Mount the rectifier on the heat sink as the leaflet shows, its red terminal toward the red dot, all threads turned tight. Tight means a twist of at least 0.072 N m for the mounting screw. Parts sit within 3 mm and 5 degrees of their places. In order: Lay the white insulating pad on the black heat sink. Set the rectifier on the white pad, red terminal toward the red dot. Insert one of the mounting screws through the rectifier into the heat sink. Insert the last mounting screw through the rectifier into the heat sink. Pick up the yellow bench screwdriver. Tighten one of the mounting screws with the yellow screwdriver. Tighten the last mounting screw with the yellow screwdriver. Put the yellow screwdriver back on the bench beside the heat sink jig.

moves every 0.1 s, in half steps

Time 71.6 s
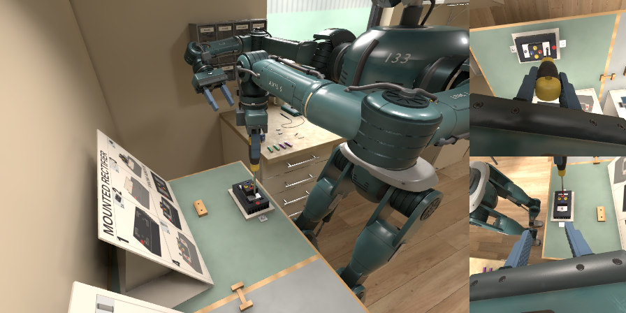C533 R493569433544569442421500439053e527530512 L514583381500600500496500400032e554536317

L500504500498604500500
L500504500500604500500
L498504500500604500500
L500504500498606500500
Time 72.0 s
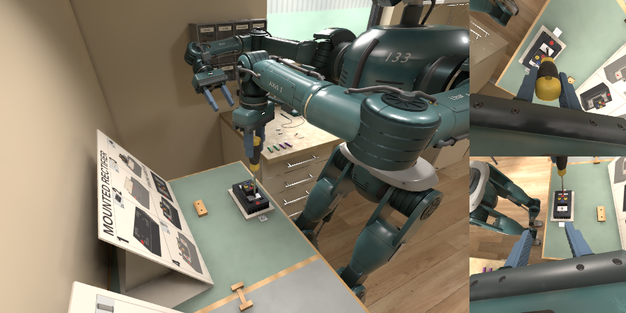C533 R493570433544569443421500439053e527530512 L515583381500600500433500426032e554537317

L500504500498606500500e502496498
L500504500500606500500
L500504500500604500500
L500504500500604500500
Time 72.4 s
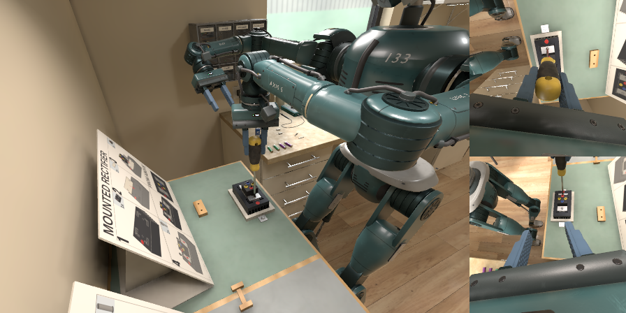C533 R493569433544569442421500439053e527530512 L515583381500600500400500497032e554537317

L500504500500604500500
L500504500500604500500e500498500
L500504500500606500500
L500504500500604502500
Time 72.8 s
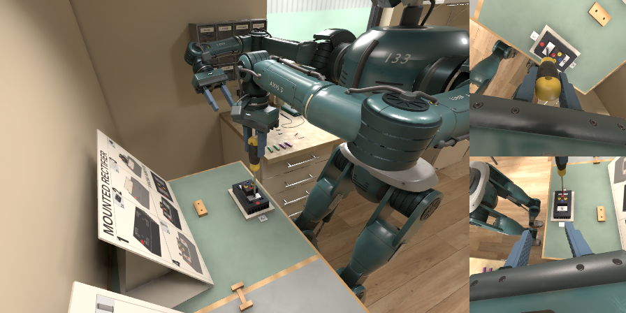C533 R493569433544569442421500439053e527530512 L515583382500600500435500576032e554537317

L500504500500606502500
L500504498500606500500
L500504498500604500500e500500500
L500504498500604500500
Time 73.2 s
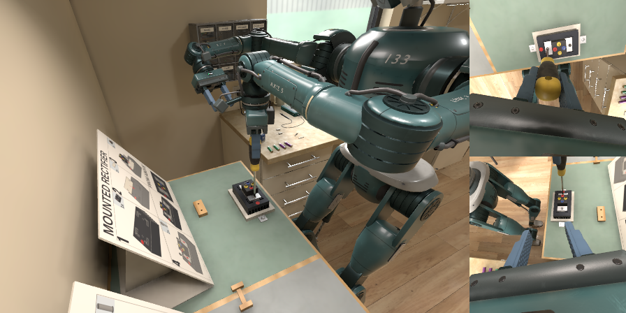C533 R493570433544569442421500439053e527531512 L515583381500600501510499600032e554538317

L500504498500598500500
L500504500500560500500
hold
hold
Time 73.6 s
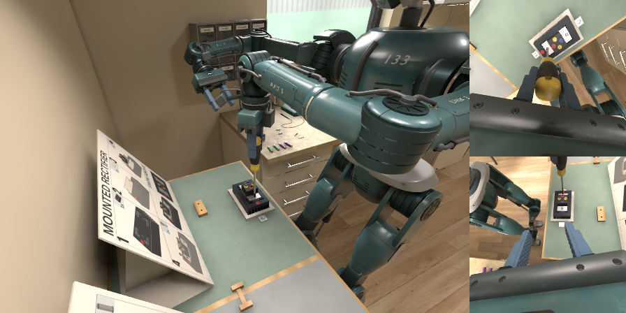C533 R493569433544569442421500439053e527531512 L515583381500600500545500589032e554538317

hold
L500496500502492500500
L500490500502478500500
L500488500500444500500e502488498
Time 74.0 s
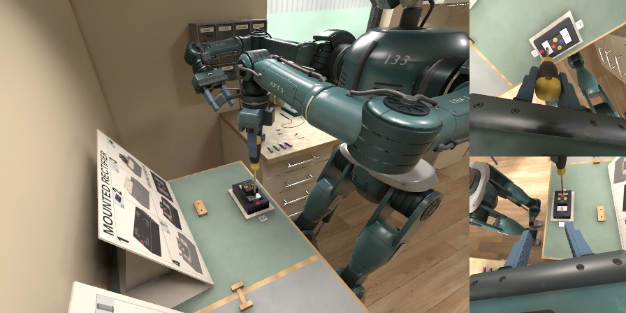C533 R493570433544569442421500439053e527531512 L515582381500600501532499595032e554538317

L500494500500410500500e502488498
L498498500500394500500
L498500500500392500500
L498500502500392500500
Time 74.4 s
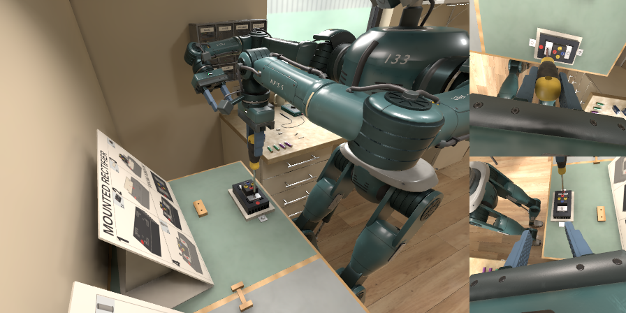C533 R493570433544569443421500439053e527530512 L515582381500600501455499589032e554537317

L500500502500392500500
L500498500500390500500e502492498
L500500500500392500500
L498500500500392500500
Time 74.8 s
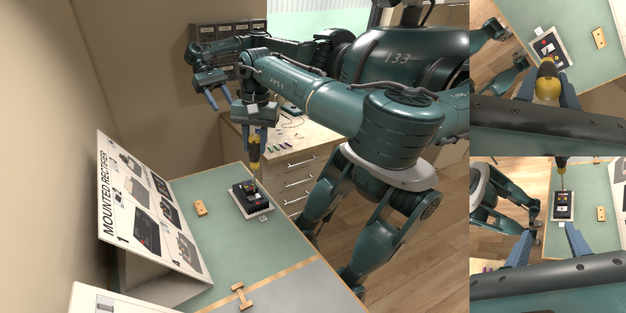C533 R493569433544569442421500439053e527530512 L515582381499600500404499526032e554536317

L498500500500392500500
L500500500500392500500e499492504
L500500500500392500500
L500498500500392500500
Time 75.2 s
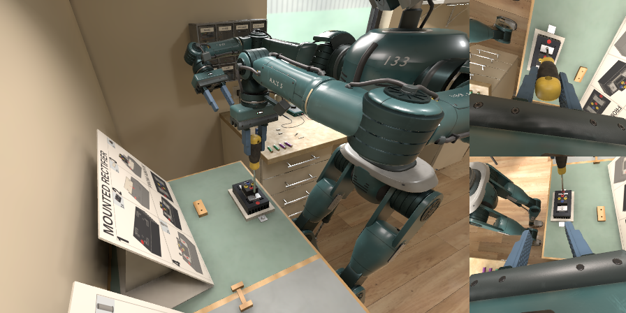C533 R493570433544569442421500439053e527531512 L514582381500600499416499446032e554535318

L500498500500392500500
L500500500500390500500
L500500498500390502500e500492500
L500500498500392502500
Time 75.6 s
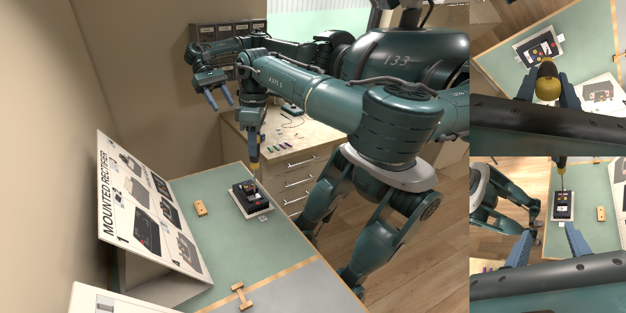C533 R493569433544569442421500439053e527531512 L514582381500600499473499404032e554535318

L500500498500392500500
L500500500502392500500
L500498500500392500500e502494498
L502500500500390500500
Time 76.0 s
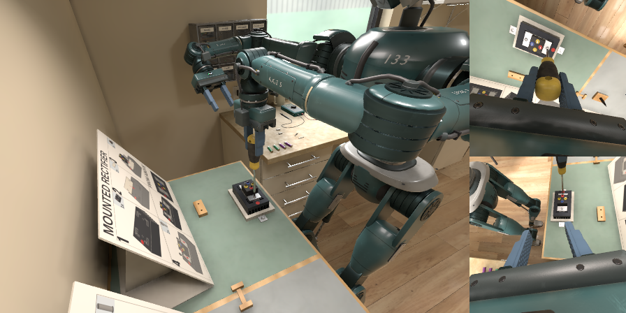C533 R493569433544569442421500439053e527531512 L514582381501600499562499421032e554534318

L502502500500396500500
L500508498500422500500
L500512500500460500500
L500510500500520500500e500500500
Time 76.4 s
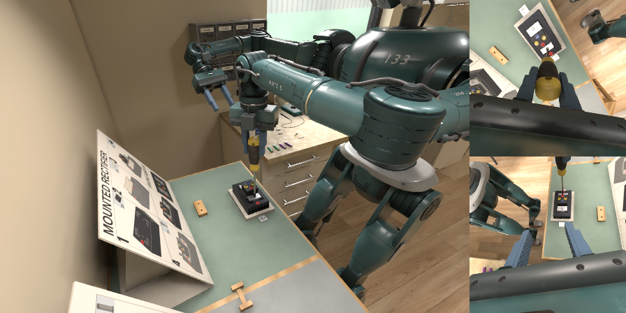C533 R493570433544569442421500439053e527531512 L515583381501600500590499456032e554535317

L500504500500576500500e500498500
L500504500500600500500
L500504500500606500500
L498504500500606500500
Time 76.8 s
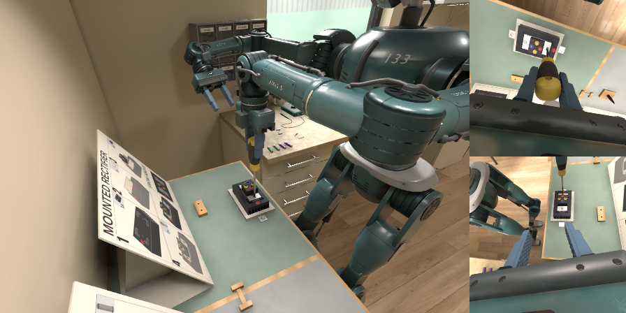C533 R493569433544569442421500439053e527530512 L515583381501600500545500411032e554535317

L498504500498606500500e500500500
L500504500498606500500
L500504500498606500500
L498504500500606500500
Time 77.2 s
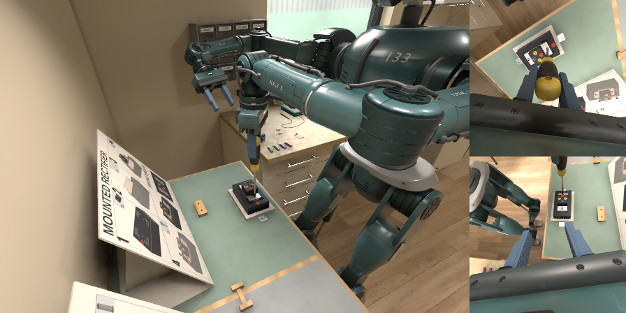C533 R493570433544569442421500439053e527530512 L515583381500600500467500406032e554536317

L498504500500606500500
L500504500498606500500e502498498
L500504500498604500500
L500504500498606500500
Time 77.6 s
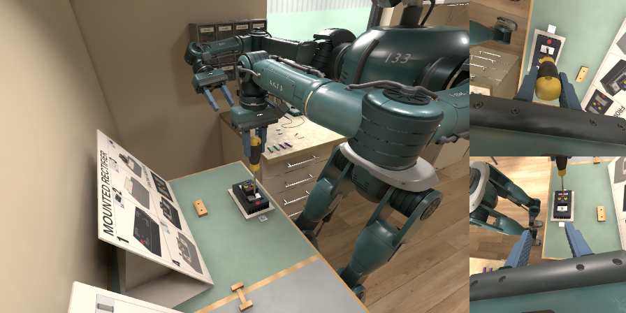C533 R493570433544569442421500439053e527530512 L515584382500600500409500457032e554536317

L500504500500606500500
L500504500500606500500
L500504500500604500500e500500500
L500504500500604502500
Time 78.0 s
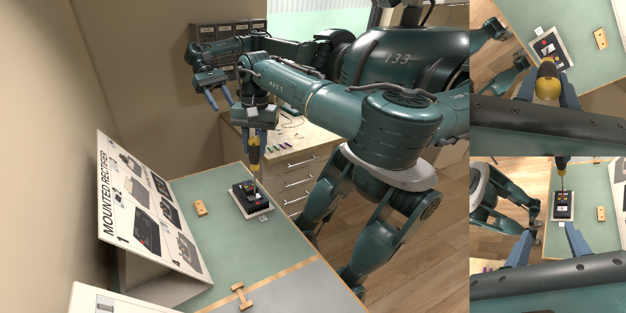C533 R493570433544569442421500439053e527530512 L515584382500600500410500545032e554536317

L502504500500606502500
L500504500500606500500
L500504498500604500500e500500500
L500504498500604500500
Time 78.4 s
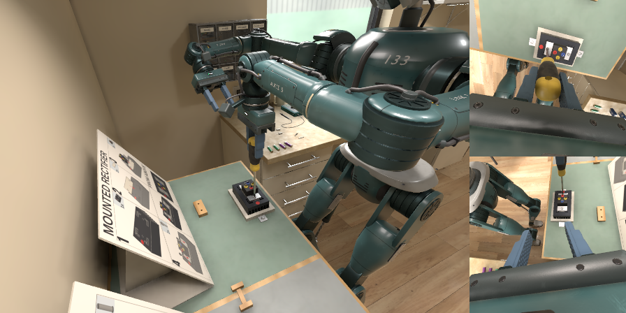C533 R493570433544569442421500439053e527531512 L515584381500600501470499595032e554537317

L500504498500606500500
L500504498500606500500
L500504500500598500500e500498500
L500504500500560500500
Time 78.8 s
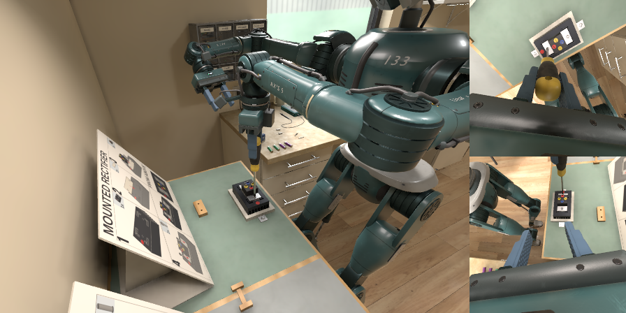C533 R493569433544569442421500439053e527531512 L515584381500600501541499591032e554537317

L500504500500520500500
hold
hold
L500496500500494500500
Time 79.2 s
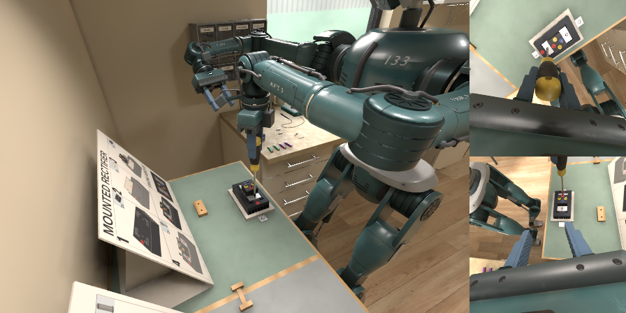C533 R493569433544569442421500439053e527531512 L515584381500600501544499590032e554537317

L500490500500480500500
L500490500500444500500
L500494500500408500500
L498498502500394502500
